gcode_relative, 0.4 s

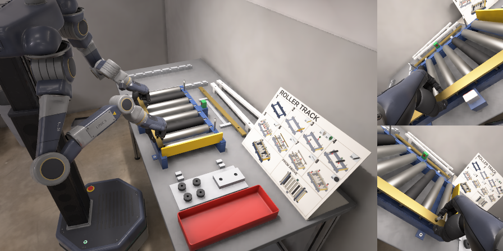R 370 -185 102, 2 1 -100, 99 15 2, 8, tips 15 31 124, 16 62 126, 6 45 63, -10 42 56, -22 42 51. L 329 75 102, 1 0 -100, -99 -15 -1, 8, tips 16 -30 124, 16 -61 125, 7 -45 63, -10 -43 56, -22 -42 50. Base. Camera 326 -1003 794, 16 77 -61, 98 -21 -1

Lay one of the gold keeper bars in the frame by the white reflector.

T1 G91 G1 X-0.2 Y-0.3 Z-10.3 A0.0 B0.0 C0.0 S0.0
T2 G91 G1 X0.0 Y0.3 Z-9.8 A0.0 B0.0 C0.0 S0.0
